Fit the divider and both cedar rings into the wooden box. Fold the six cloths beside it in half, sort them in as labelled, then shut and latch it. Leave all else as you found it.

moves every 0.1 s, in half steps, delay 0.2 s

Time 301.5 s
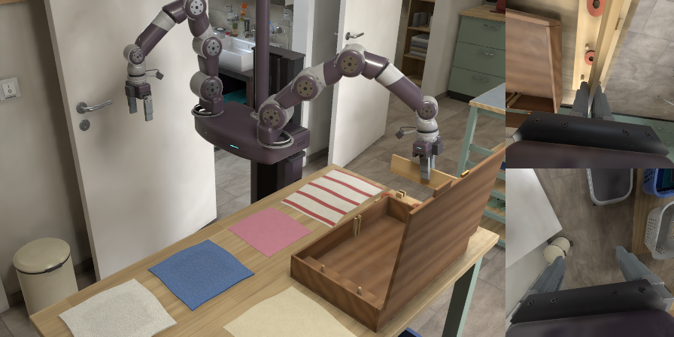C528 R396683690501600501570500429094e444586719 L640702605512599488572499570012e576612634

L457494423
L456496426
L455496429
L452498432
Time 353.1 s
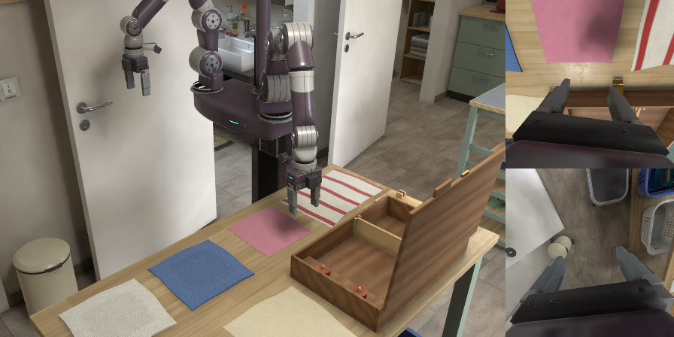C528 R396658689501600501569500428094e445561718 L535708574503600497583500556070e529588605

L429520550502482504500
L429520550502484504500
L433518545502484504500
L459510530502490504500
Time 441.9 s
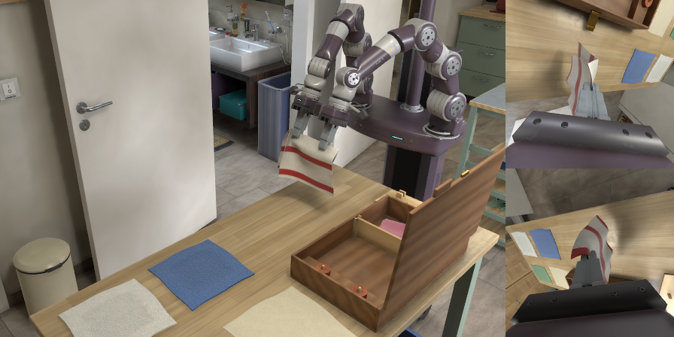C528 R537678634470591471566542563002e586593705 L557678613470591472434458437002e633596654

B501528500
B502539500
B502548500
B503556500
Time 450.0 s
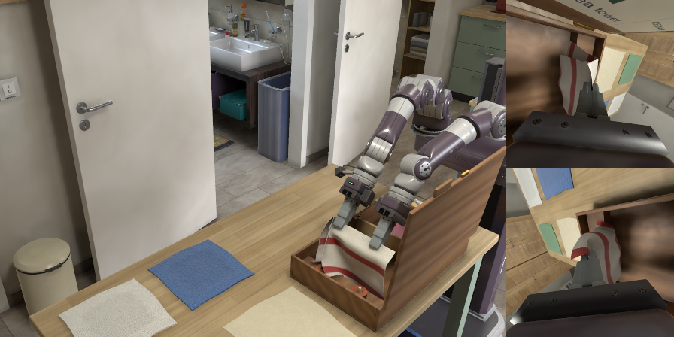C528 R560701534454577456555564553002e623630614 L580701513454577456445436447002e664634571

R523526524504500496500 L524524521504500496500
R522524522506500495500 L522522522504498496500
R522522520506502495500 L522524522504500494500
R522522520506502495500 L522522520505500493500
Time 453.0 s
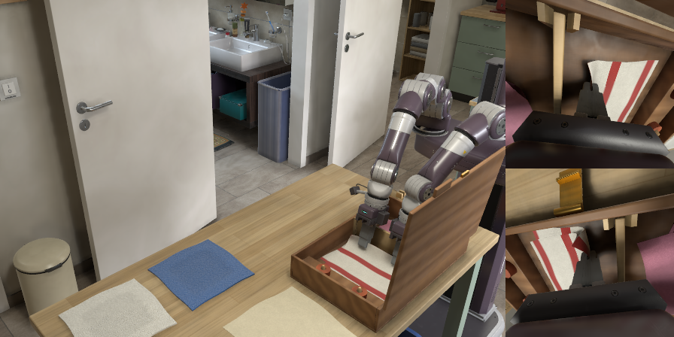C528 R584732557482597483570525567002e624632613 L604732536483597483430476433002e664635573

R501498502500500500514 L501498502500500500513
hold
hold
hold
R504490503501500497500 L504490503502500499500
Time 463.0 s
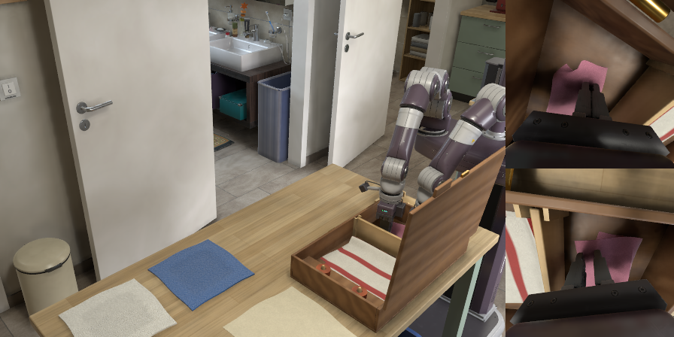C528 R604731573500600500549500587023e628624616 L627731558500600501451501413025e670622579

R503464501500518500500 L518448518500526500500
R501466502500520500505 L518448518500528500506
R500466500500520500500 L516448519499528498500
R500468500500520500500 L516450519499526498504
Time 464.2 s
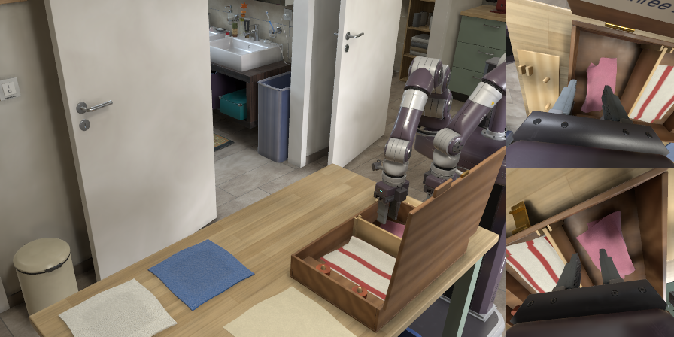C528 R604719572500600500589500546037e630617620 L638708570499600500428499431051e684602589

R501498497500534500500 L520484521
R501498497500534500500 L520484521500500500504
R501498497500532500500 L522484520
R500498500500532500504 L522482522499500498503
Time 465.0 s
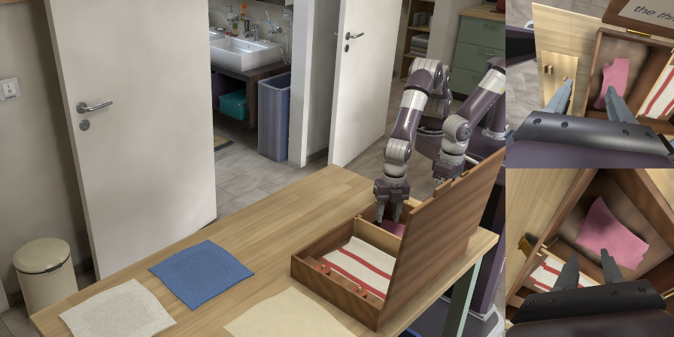C528 R603718571500600500600500501041e630617619 L646702578500600500428500431065e692596595

R501496497498534501500 L522484522
R501496497500534500503 L522482522500500500504
R501498497499534498500 L520484521
R499498498499532498500 L520484521500500500503
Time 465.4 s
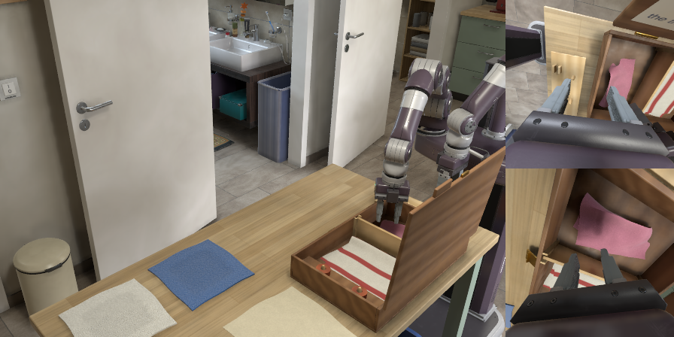C528 R603718570500600500597500477043e630618618 L650699582500600500428500431072e698593598

R499498498500532500500 L520484521
R502496499500532500500 L519484520
R502496499500520500500 L513490513
hold
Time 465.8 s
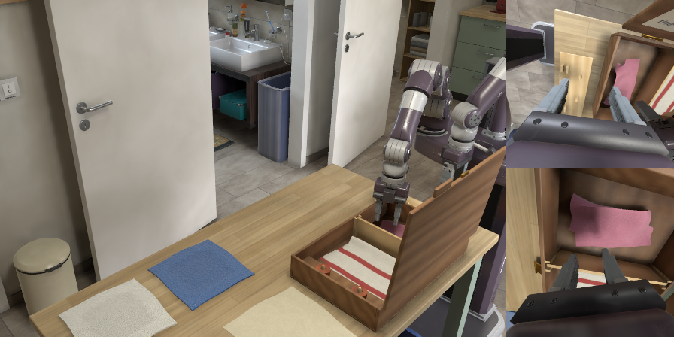C528 R603718569500600500589500454044e630618618 L654696586499600500428499431075e703590600

hold
R501500502
R501502502
R501518502498504501500
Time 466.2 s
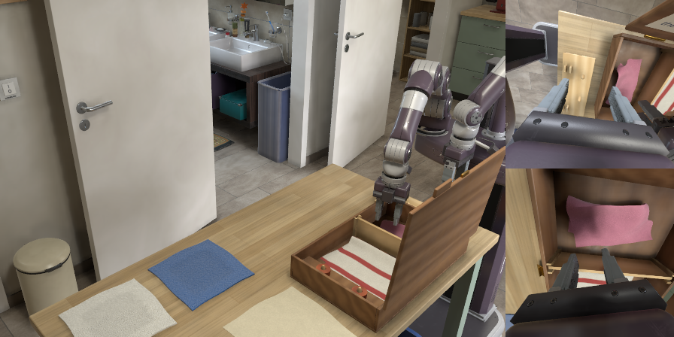C528 R603718569500600500587500451044e630618618 L655695587500600500428500431075e703590601

R501536502498508501500
R501546502500510500500
R500548500500510500500
R500548500500508500500
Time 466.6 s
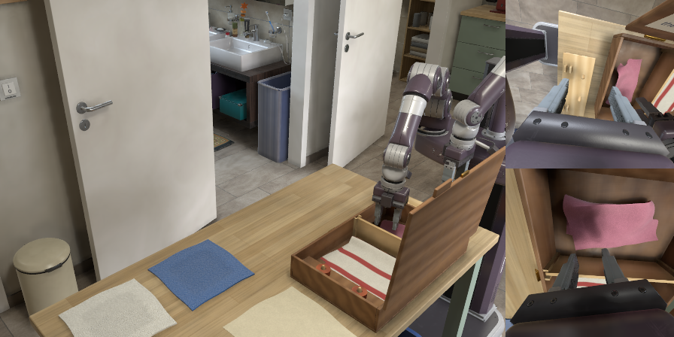C528 R603724569500600500585500447044e629622616 L655695587500600500428500431075e703590601

R501544502500508500500
R501526502
hold
hold
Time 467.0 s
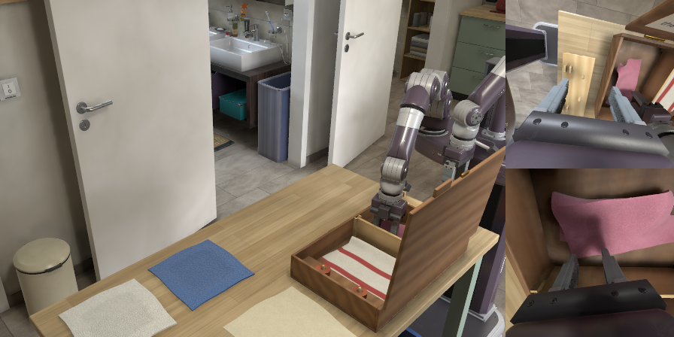C528 R602734569500600500582500443044e628628614 L655695587500600500428500431075e703590601

hold
R501498502
R501502502
R501504502
R500506500
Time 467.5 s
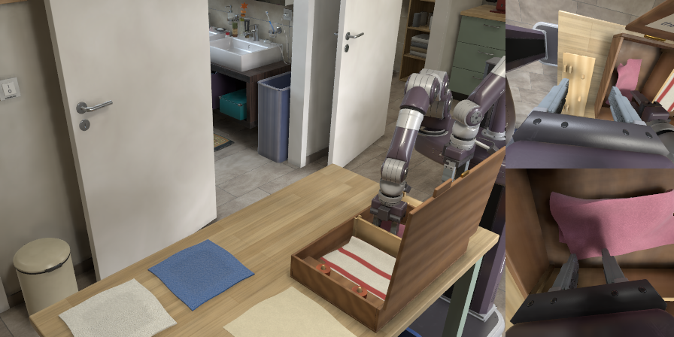C528 R602734569500600500582500443044e628628614 L655695587500600500428500431075e703590601

R500506500
R501506502
R501506502
R503506501
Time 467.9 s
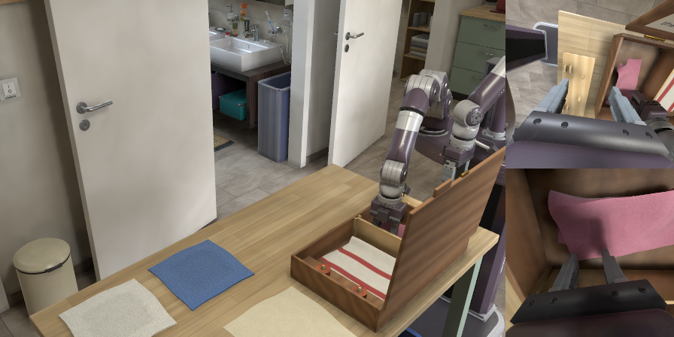C528 R602735569500600500582500443044e627629613 L655695587500600500428500431075e703590601

R503506501
R501508502
R501498502
hold
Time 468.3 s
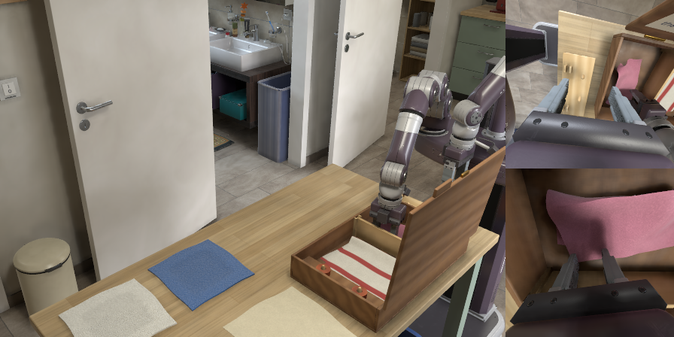C528 R602736569500600500582500443044e627630613 L655695587500600500428500431075e703590601

hold
hold
hold
hold
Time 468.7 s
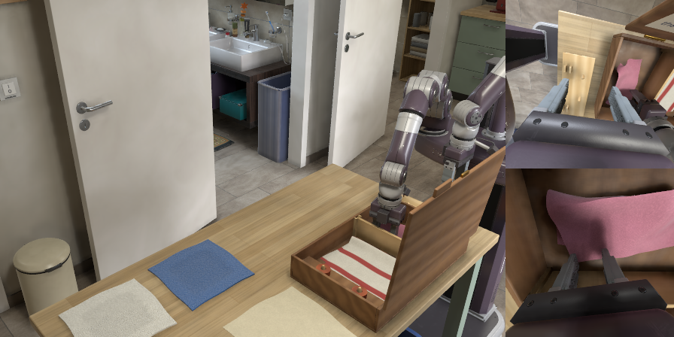C528 R602736569500600500582500443044e627630613 L654695586500600500428500431075e703590601

hold
R501500502
R501502502
R501504502
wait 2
R501504502500502500492
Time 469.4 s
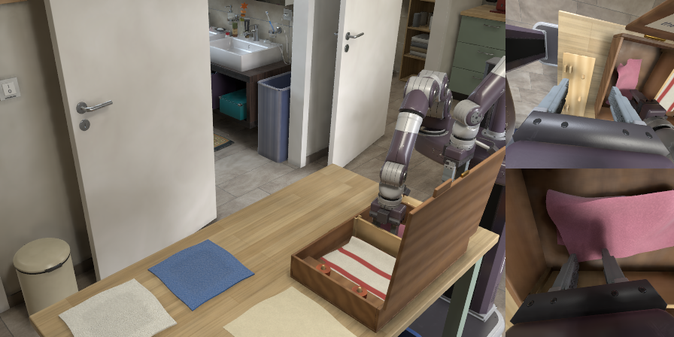C528 R602736569500600500582500443044e627630613 L655695587500600500428500431075e703590601

hold
hold
hold
R501504502501500502492
hold
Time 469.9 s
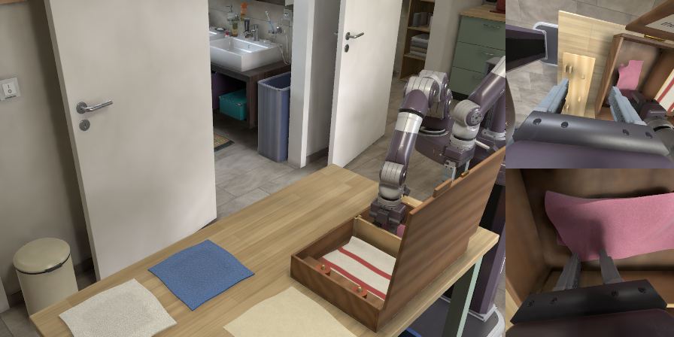C528 R602736569501600500582499442036e627630613 L655695587500600500428500431075e703590601

R502504504501498502492
hold
R500504504500500500492
hold
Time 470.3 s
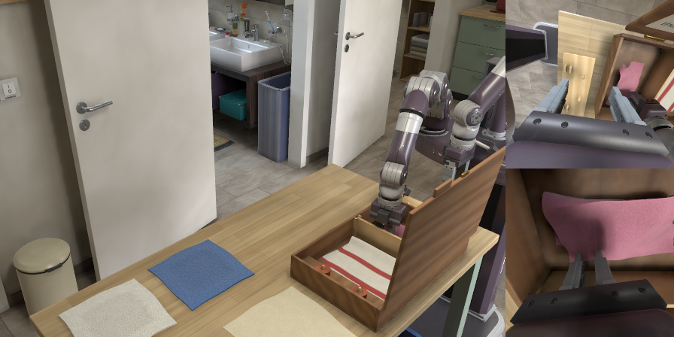C528 R602736569500600500582500443022e627630613 L655695587500600500428500431075e703590601

R499504503500500500494
hold
R501504502499500503495
hold
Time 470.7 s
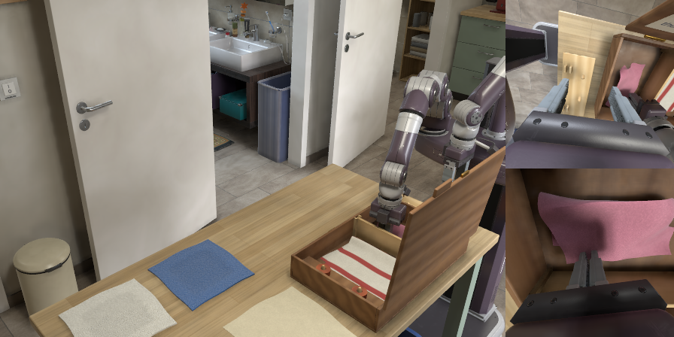C528 R602736569501600500582500443008e627630613 L655695587500600500428500431075e703590601

R502504504500500500500
hold
hold
hold
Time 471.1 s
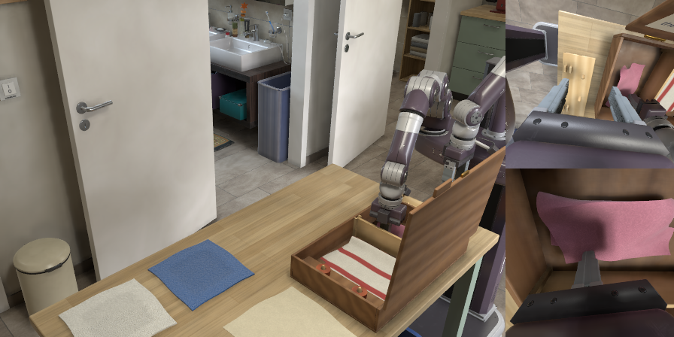C528 R602736569500600500582500442000e627630613 L655695587500600500428500431075e703590601

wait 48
R501496506
R503484510
R505476511
R505472511
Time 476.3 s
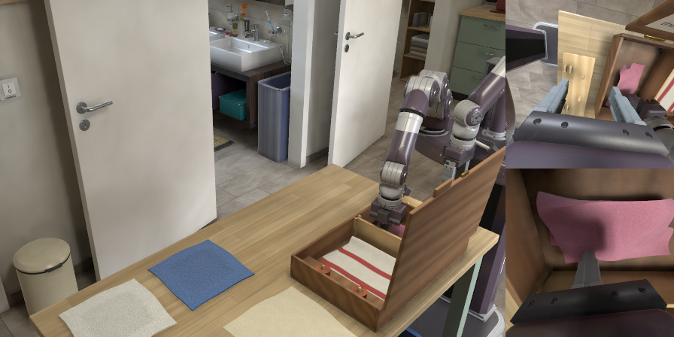C528 R602736570500600500582500442000e627629614 L655695587500600500428500431075e703590601

R505472511
R505472511
R506468517
R510460524
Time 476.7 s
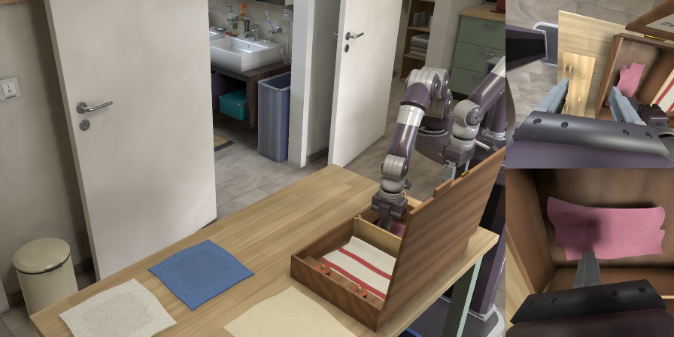C528 R603730572500600500582500442000e629624616 L655695587500600500428500431075e703590601

R513456529
R514456531
R513458529
R514462527
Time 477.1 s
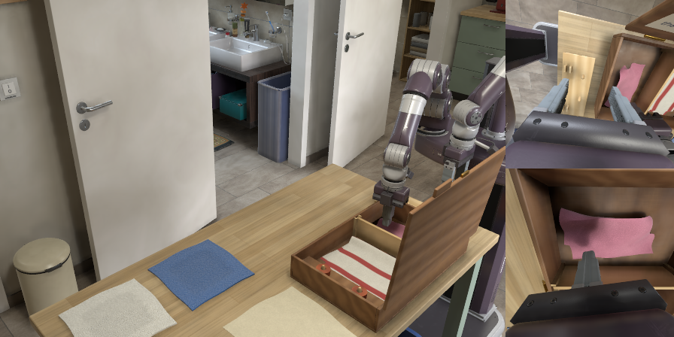C528 R605722577500600499582500443000e631615622 L655695587500600500428500431075e703590601

R509476518
R504490507
hold
hold
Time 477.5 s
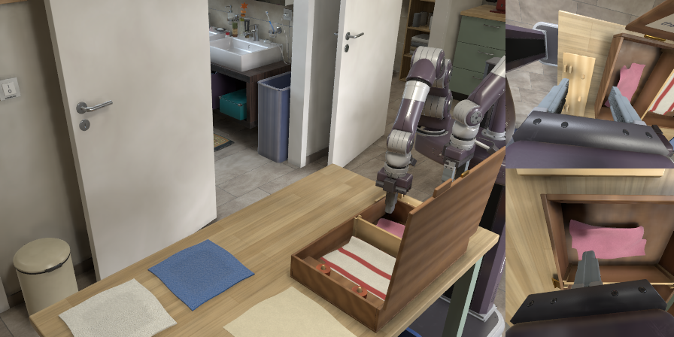C528 R607716581500600500582500443000e633610625 L655695587500600500428500431075e703590601

R497502499499486503500
R495506498500472504500
R492508497500466504500
R492508497500466504500
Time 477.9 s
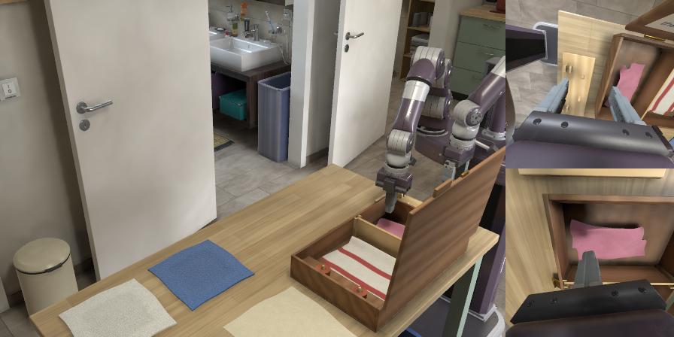C528 R606716580499600499585501448000e633611625 L655695587500600500428500431075e703590601

R492508497501466506500
R492508497499466507500
R491506496498466505500
R492506497500466504500
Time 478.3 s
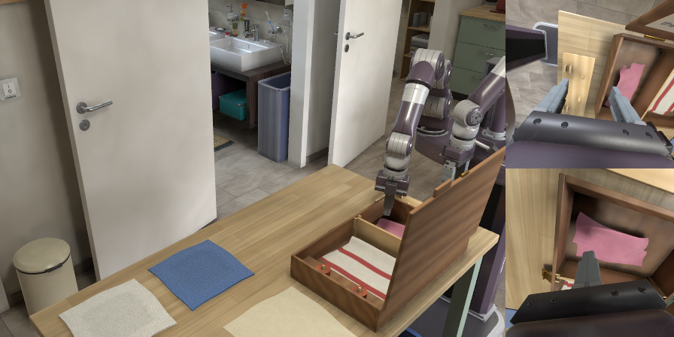C528 R605718580496600499596504471000e632612624 L655695587500600500428500431075e703590601

R492508497500466504500
R492508497498466505500
R492508497499466507500
R492508497501468506500
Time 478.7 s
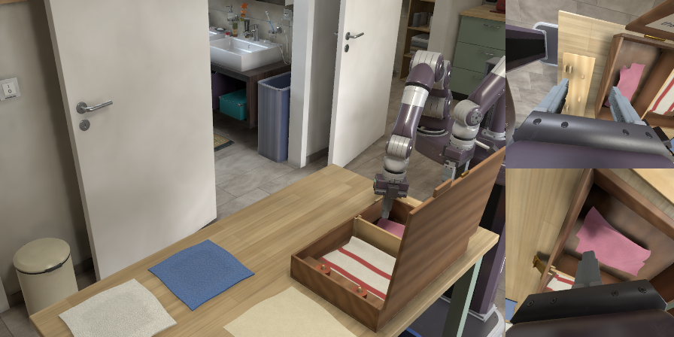C528 R602721579493600497600507499000e632613623 L655695587500600500428500431075e703590601

R494508496500468504500
R491506496498466505500
R491508496498466505500
R492508497500466504500
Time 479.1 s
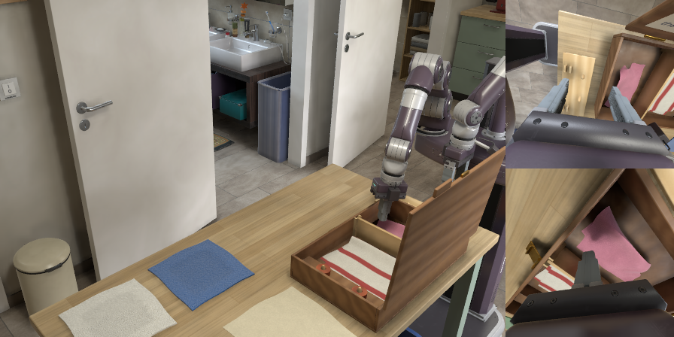C528 R601722578490599495597510520000e631615622 L655695587500600500428500431075e703590601

R494508496501466506500
R494508496501466506500
R493508495498468505500
R491506496498468505500
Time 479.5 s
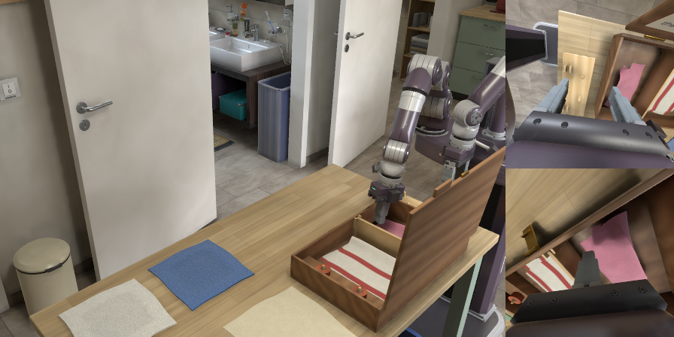C528 R599725577488599492589514544000e630616622 L655695587500600500428500431075e703590601

R494506496500466504500
R494508496500468504500
R494516496499480503500
R494526496
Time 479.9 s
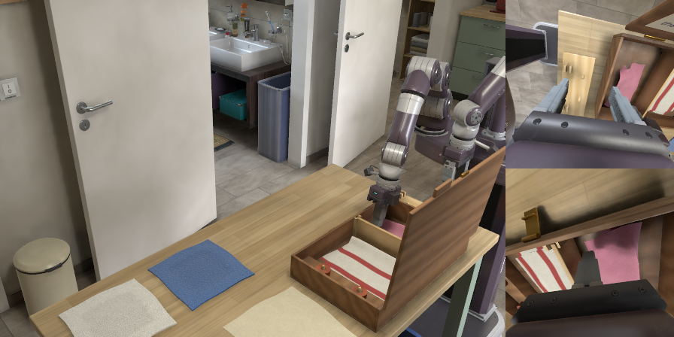C528 R597726575488599489575516564000e629618621 L655695587500600500428500431075e703590601

R493532495
R493530495
R496516497
R500504500
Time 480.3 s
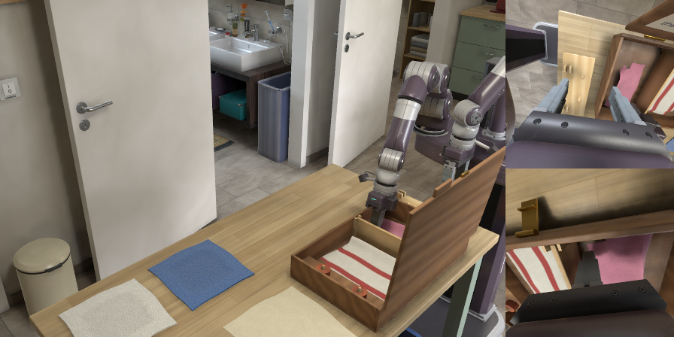C528 R595732574488599488571517569000e626623619 L655695587500600500428500431075e703590601

hold
hold
hold
R501502502
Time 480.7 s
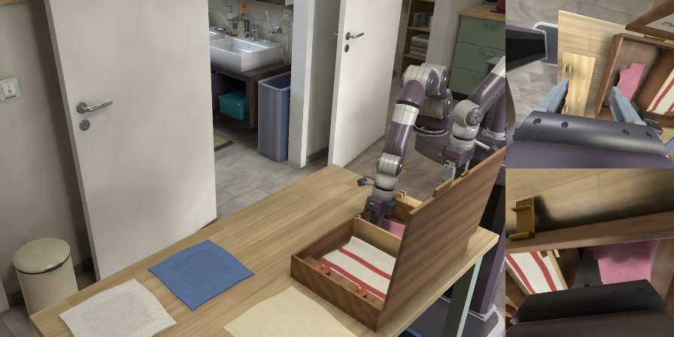C528 R595734574488598488571517568000e626623619 L655695587500600500428500431075e703590601

R501504502
R501506502
R501506502
R501506502
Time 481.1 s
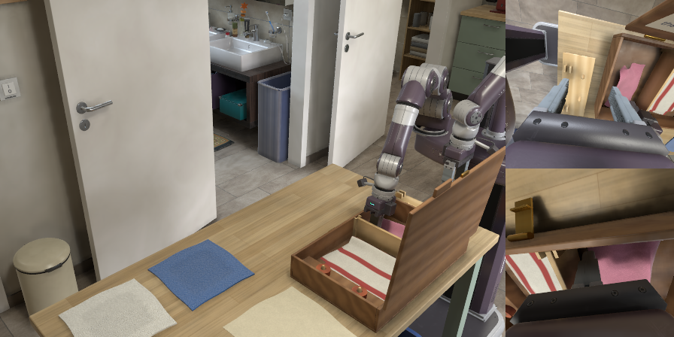C528 R595735574488598488571517568000e626624619 L655695587500600500428500431075e703590601

R503506501
R503506501
R501498502
hold
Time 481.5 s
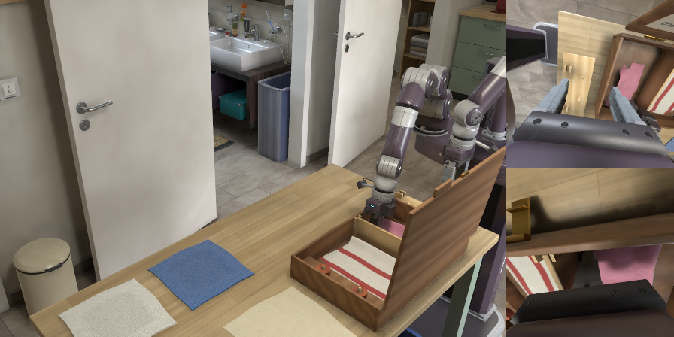C528 R595736574487598488571517568000e626625618 L655695587500600500428500431075e703590601

hold
hold
hold
hold
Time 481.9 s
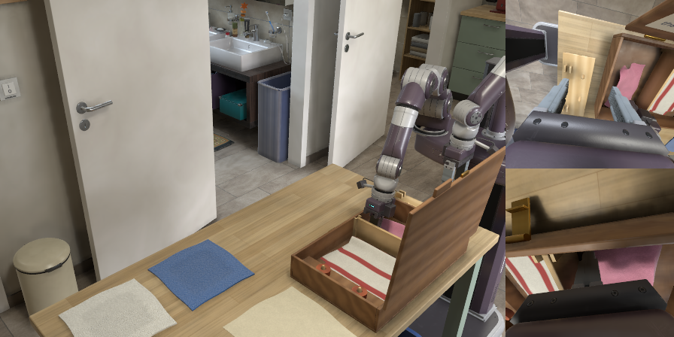C528 R595736574488598488571517568000e626625618 L655695587500600500428500431075e703590601

hold
hold
R503500501
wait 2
R502500504
R504500507
R505502509
R505502511
R506502512
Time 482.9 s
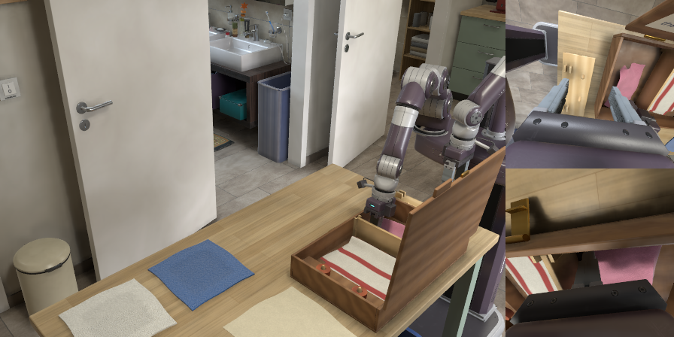C528 R595736575487598488571517568000e626624619 L655695587500600500428500431075e703590601

R506502512
R506502512
R506502512
R506502512
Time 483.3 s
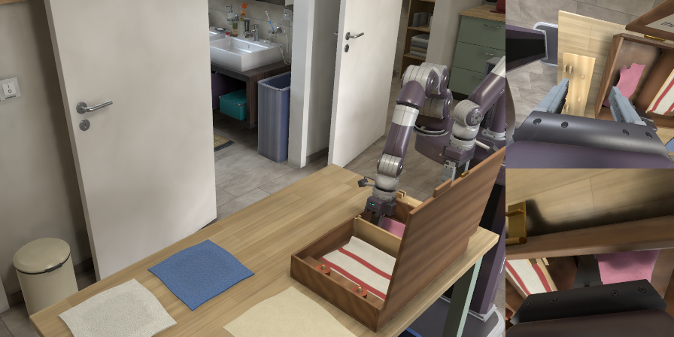C528 R596736577487598488571518568000e626623619 L655695587500600500428500431075e703590601

R506502512
R506502512
R506502512
R506502512
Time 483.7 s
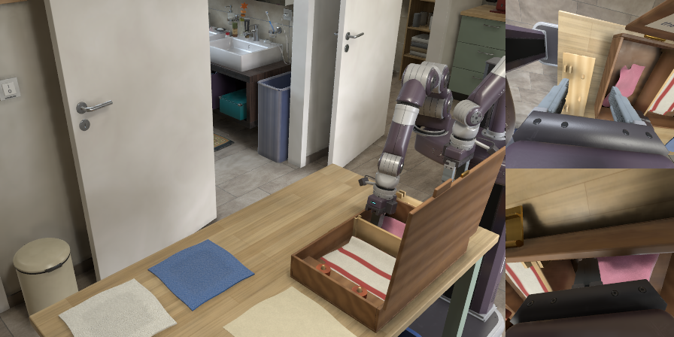C528 R597736579487598488571518568000e627622620 L655695587500600500428500431075e703590601

R505502511
R505502511
hold
hold
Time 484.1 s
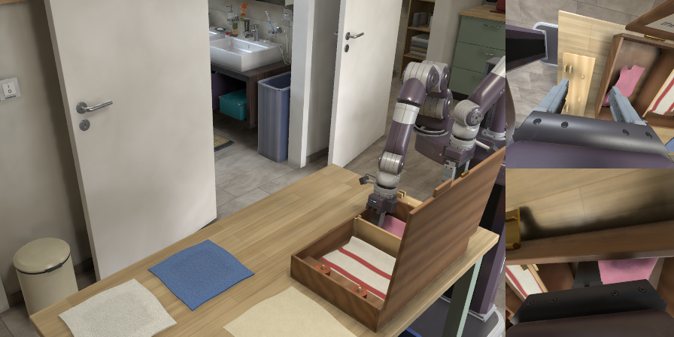C528 R598736581487598488571518568000e627621621 L655695587500600500428500431075e703590601

hold
R504490503
R504478503
R502470499
R504468503500500500517
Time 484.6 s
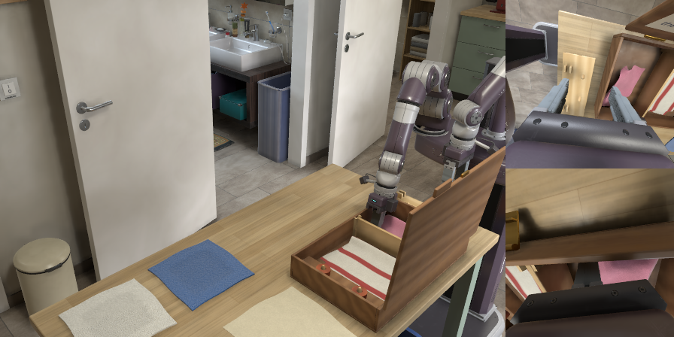C528 R598735581488598488571517568000e627620622 L654695587500600500428500431075e703590601

R515466508504500496500
R529466517509500491520
R537466519512500489500
R538466521512500489517
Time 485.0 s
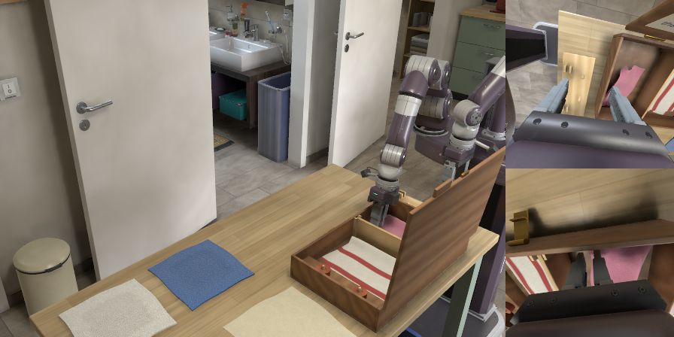C528 R600728582489599490571515569031e630615624 L655695587500600500428500431075e703590601

R537464519512500487500
R534466519510500488500
R522480513507500492500
R510492506
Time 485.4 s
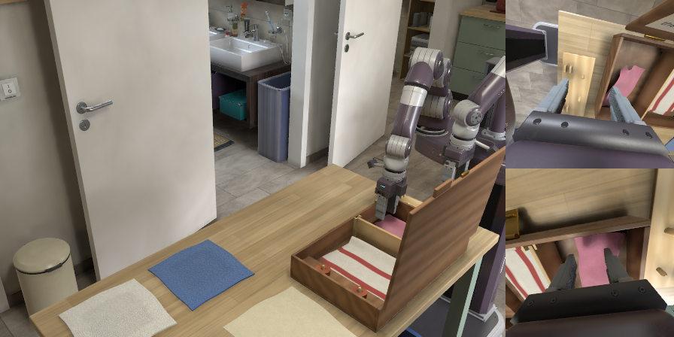C528 R607721586497600498572503569052e633610626 L655695587500600500428500431075e703590601

hold
hold
R499498498500514500500
R498496496500528500503
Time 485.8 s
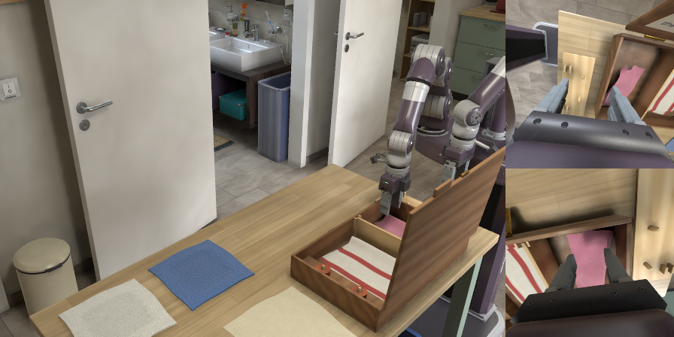C528 R609720587500600500572500569052e633609627 L655695587500600500428500431075e703590601

R499496494500534500500
R499496494500534500500
R499498494500534500500
R499498494500534500503
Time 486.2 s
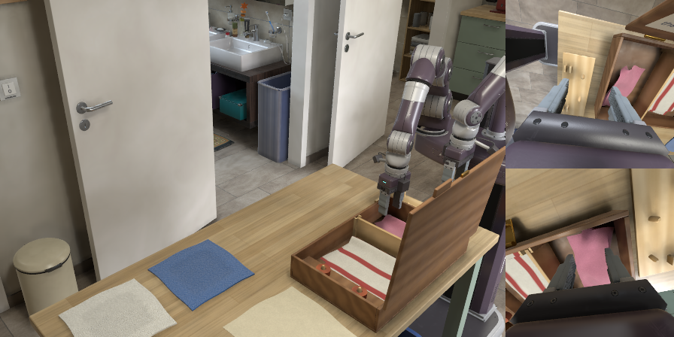C528 R609719586500600501584500554055e633610626 L655695587500600500428500431075e703590601

R499498494500534500500
R499496494498532501500
R500496496498532501500
R498496496500534500500
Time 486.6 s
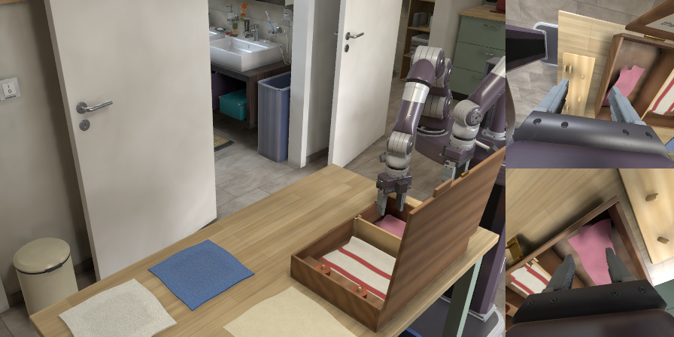C528 R608719584500600501595500532058e633610625 L655695587500600500428500431075e703590601

R497496495500534500500
R499498494500534500504
R499498494500534500500
R499498494500534500500
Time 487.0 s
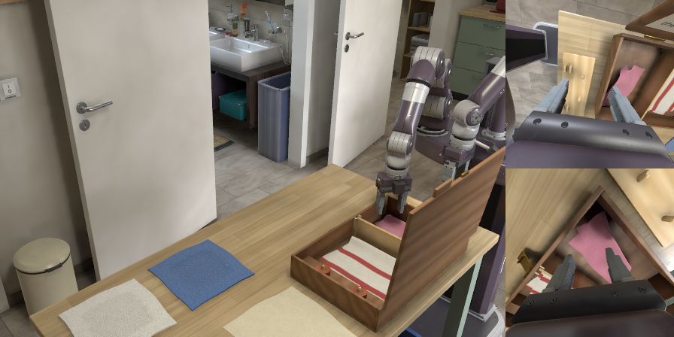C528 R608718583500600500600500508058e633611625 L655695587500600500428500431075e703590601

R497500495500532500500
R497502495498532501503
R496504493498534501500
R496506493500534500500
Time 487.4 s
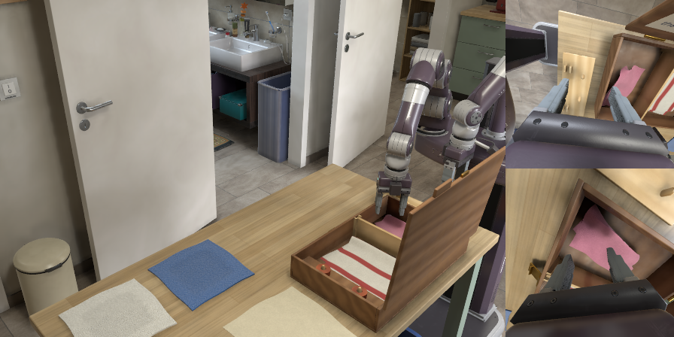C528 R607719582500600501599500483065e632612624 L655695587500600500428500431075e703590601

R496506493500534500500
R496506493500534500503
R496504493498534501500
R497506495498532501500
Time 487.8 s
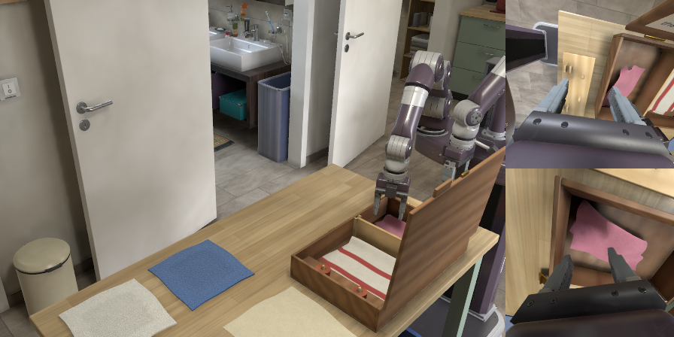C528 R606720580500600501591501459068e631614622 L655695587500600500428500431075e703590601

R497506495500532500500
R497506495500534500503
R496506493500534500500
R496506493500534500500
